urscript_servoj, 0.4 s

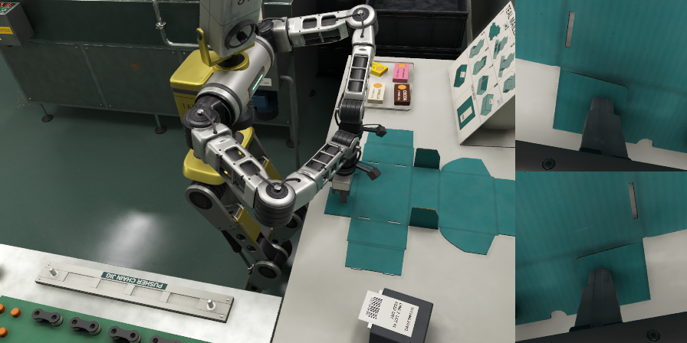R joints 83 36 -96 111 81 -82 71, 386 -109 23, 0 0 -100, 10 -100 0, 0. L joints 101 15 -116 105 -86 65 -88, 372 23 23, 0 0 -100, 10 -100 0, 0. Torso joints 402. Base. Camera 604 -1016 1072, -33 63 -70, 92 36 -11
servoj([1.4479, 0.6302, -1.6821, 1.9447, 1.4104, -1.4367, 1.2313]) # right
rq_move(255) # right
servoj([1.7554, 0.2665, -2.0243, 1.8397, -1.4970, 1.1379, -1.5292]) # left
rq_move(255) # left
set_torso([0.402])
set_base([0.000, 0.000, 0.0000])

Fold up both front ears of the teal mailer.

servoj([1.5686, 0.7062, -1.5913, 1.9959, 1.5614, -1.5503, 1.1892]) # right
servoj([1.9017, 0.3717, -1.9552, 1.9259, -1.3603, 1.2275, -1.5876]) # left
